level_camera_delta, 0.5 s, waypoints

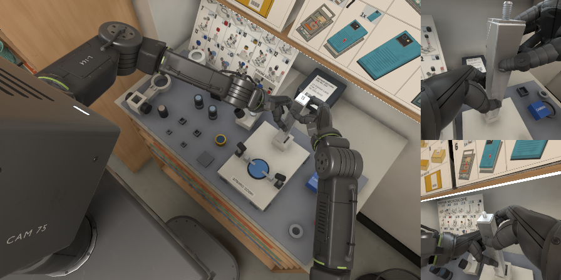R 189 639 376, -59 55 60, 70 -4 72, 23, tips 13 27 104, 19 63 105, 5 62 105, -9 35 47, -18 35 43. L 187 729 382, 44 75 -50, -66 -10 -74, 22, tips 12 -18 105, 17 -52 105, 5 -52 105, -8 -36 47, -18 -35 43. Base. Camera 883, -4 91 42, 100 5 0

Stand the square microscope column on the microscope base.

R495500497503506491485t502518493i500492499m500491497r500500500l501499501 L500500500504506491485t505463484i500516494m499515493r500500500l501501500
